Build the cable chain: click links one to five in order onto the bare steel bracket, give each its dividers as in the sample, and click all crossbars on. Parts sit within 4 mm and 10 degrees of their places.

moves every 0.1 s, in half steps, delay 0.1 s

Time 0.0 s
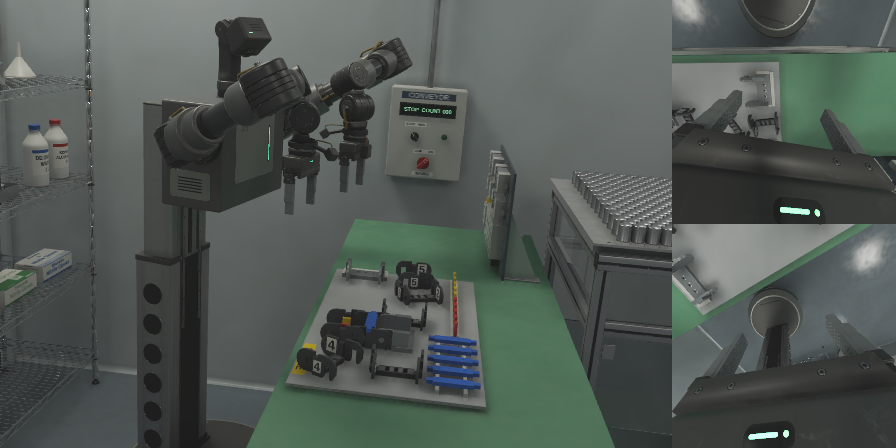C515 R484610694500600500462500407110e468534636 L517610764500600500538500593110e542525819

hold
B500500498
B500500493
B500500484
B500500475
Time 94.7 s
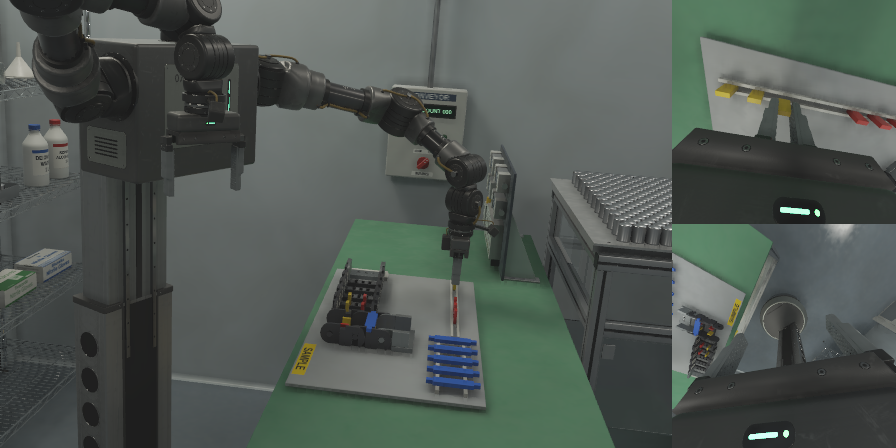C515 R448572561500600500418500442110e397489526 L587658720500600500485500401017e544553747

L441428482
L408454473
L388478468
L381494463499498502500
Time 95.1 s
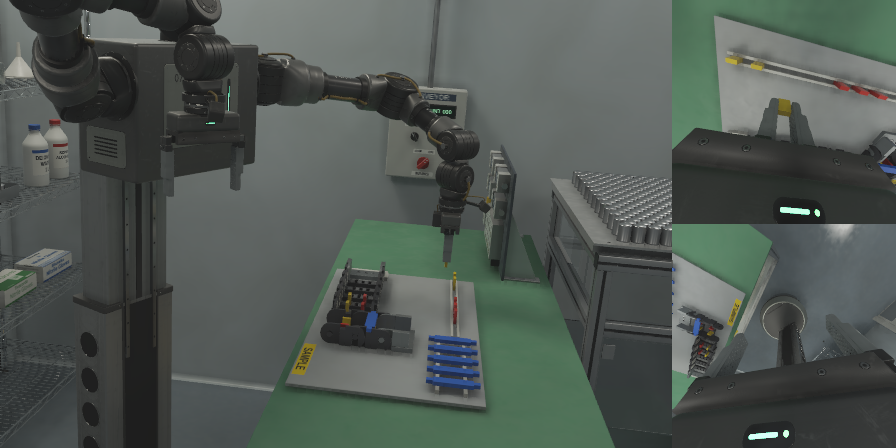C515 R447572561500600500418500442110e397489526 L576643717501600500485500401017e541545757

L380500462
L377502463e496502507
L375502462
L378502461
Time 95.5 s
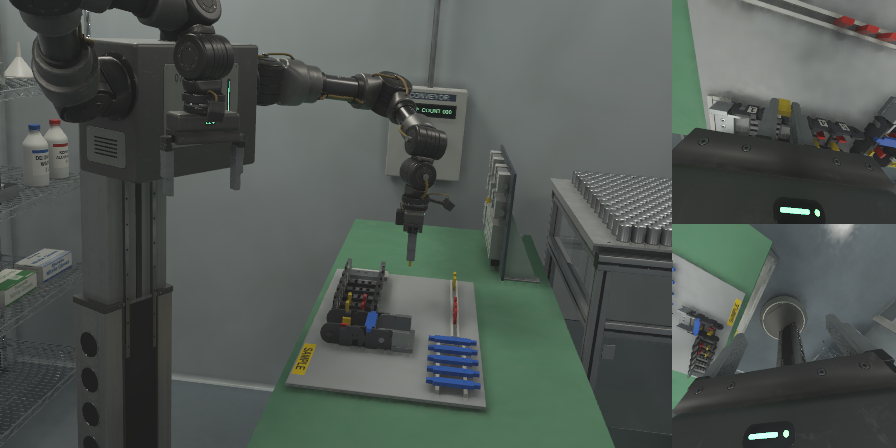C515 R447572561500600500418500442110e397489526 L552642710501600500486500401017e538545762

L377502463
L387516465
L403540470502498501500
L433560479
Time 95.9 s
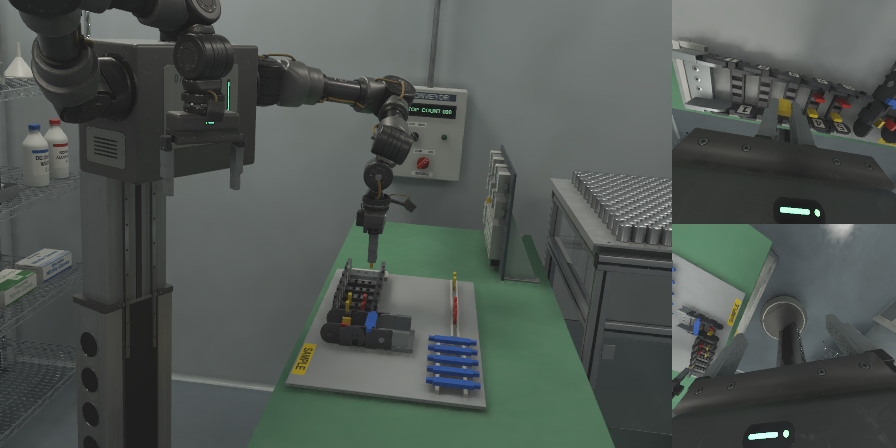C515 R447572561501600500418500442110e397489527 L528643703501600500486500401017e541549756

L470568491
L494562499e496534491
L501546503e497520498
L500526500
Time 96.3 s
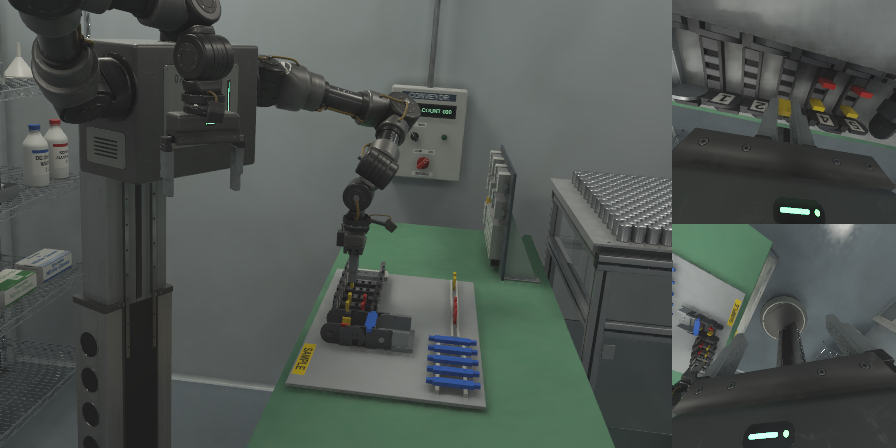C515 R447572560501600500418500442110e397489527 L519656700500600501487501401017e542559749

L498512499
hold
hold
hold
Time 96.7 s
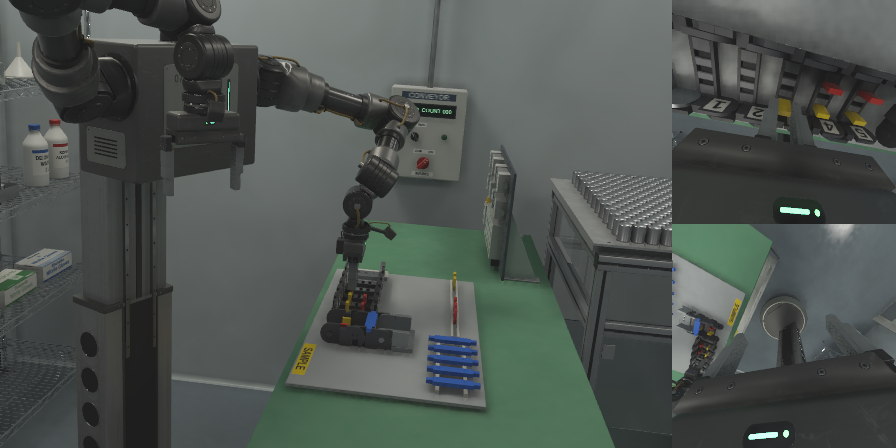C515 R447572561501600500418500442110e397489527 L519660700500600500487500401017e542560748

hold
L501500503
L502502501
L500506500
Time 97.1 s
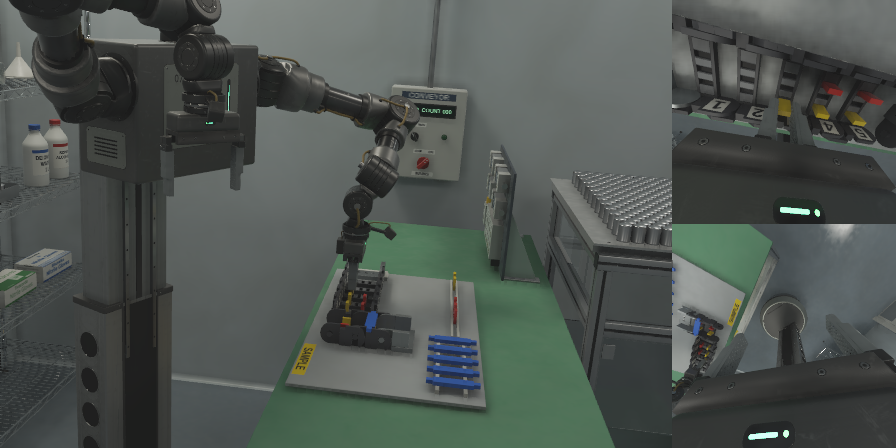C515 R447572561501600500418500442110e397489527 L519660700500600500487500401017e542560749

L500510500
L500512500
L500512500
L500512500
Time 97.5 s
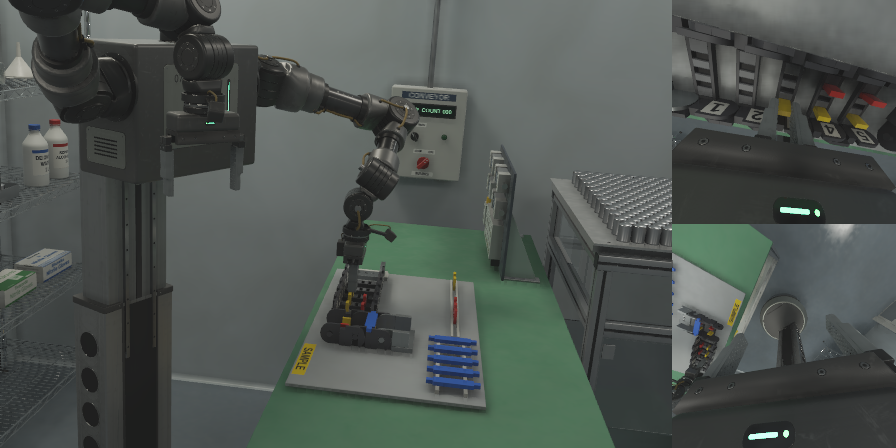C515 R447572561501600500418500442110e397489527 L519661700500600500487500401017e542561749

L500508500
L500504500
hold
hold
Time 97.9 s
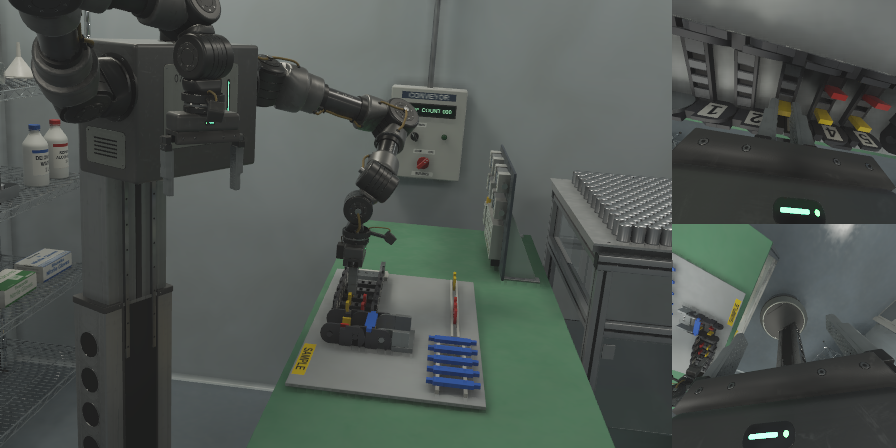C515 R447572561501600500418500442110e397489527 L519663700500600500487500401017e541562748

L500500500
hold
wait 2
L500500500500500500513
hold
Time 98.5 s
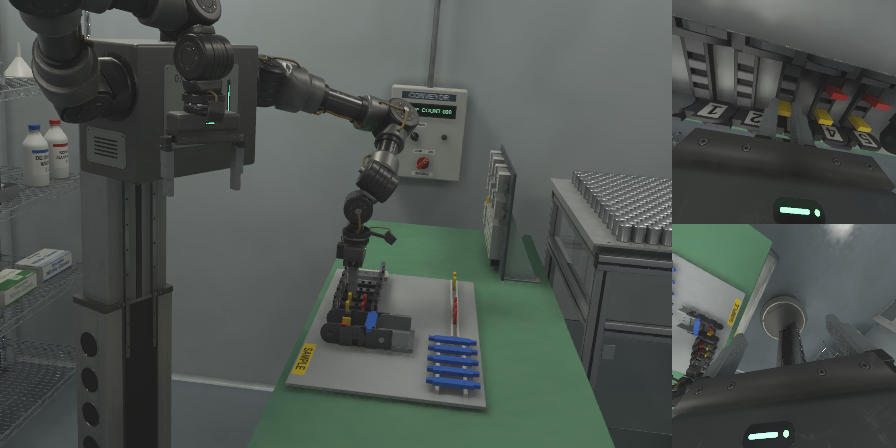C515 R447572561501600500418500442110e397489527 L519663700500600500487500401017e541562748

hold
hold
hold
L500484500
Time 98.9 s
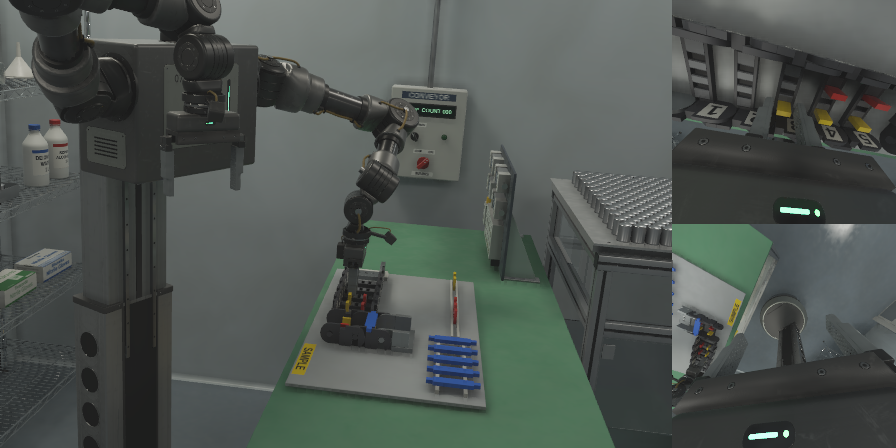C515 R447572561501600500418500442110e397489527 L519663700500600500487500401030e541562748

L500464500
L509442496
L524428489
L555440473
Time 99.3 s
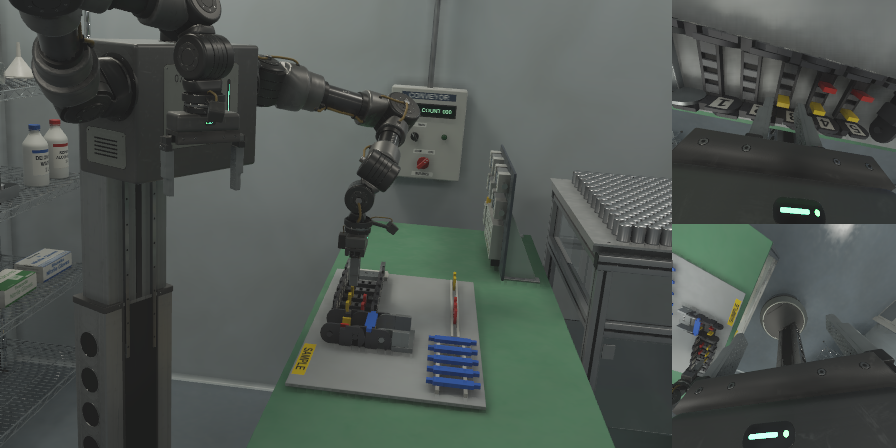C515 R447572561501600500418500442110e397489527 L521654700500600500487500401030e542558749

L589466456500502500500
L612488445e519478458
L618496444
L616500443
